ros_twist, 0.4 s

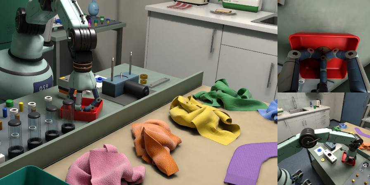R 506 -416 7, 1 -1 -100, 98 -19 1, 12, tips 0 -16 132, 12 6 132, -12 5 132. Base. Camera 1171 -1480 570, -37 86 -36, 91 42 6

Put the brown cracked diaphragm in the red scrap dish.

twist: {linear: {x: 0.000, y: 0.000, z: 0.000}, angular: {x: 0.00, y: 0.01, z: 0.00}}
gripper: {position: 0.011}
thumb: {thumb_x: 0.000, thumb_y: -0.009, thumb_z: 0.004}
index: {index_x: 0.010, index_y: 0.008, index_z: 0.008}
middle: {middle_x: -0.011, middle_y: 0.009, middle_z: 0.006}
cmd_vel: {linear: {x: 0.000, y: 0.000}, angular: {z: 0.000}}
